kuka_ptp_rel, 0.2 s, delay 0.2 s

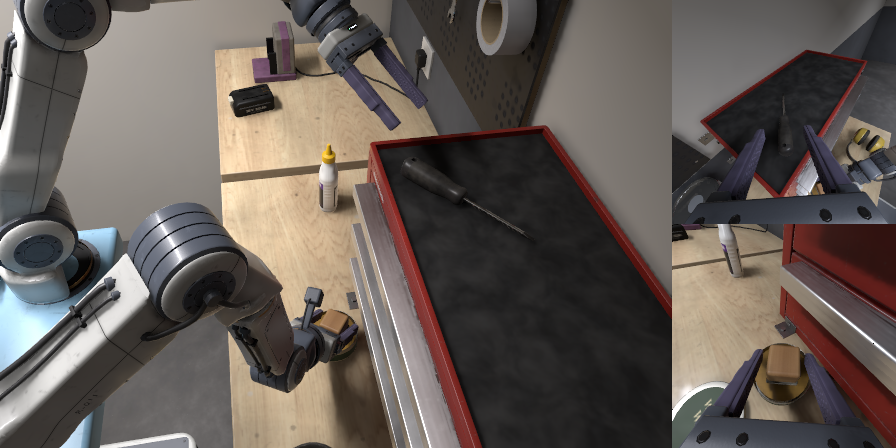R joints -26 52 119 147 42 6, 716 122 54, 45 62 -64, 81 -59 0, 60. L joints 21 19 82 59 68 91, 818 188 462, 55 -64 -54, -76 -65 0, 56. Torso joints 789. Camera 609 -410 900, 13 67 -73, 98 -17 2

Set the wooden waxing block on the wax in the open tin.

R: PTP_REL {A1 1.29, A2 -4.99, A3 4.89, A4 -1.55, A5 -0.01, A6 0.36}
R: GRIP(70.4)
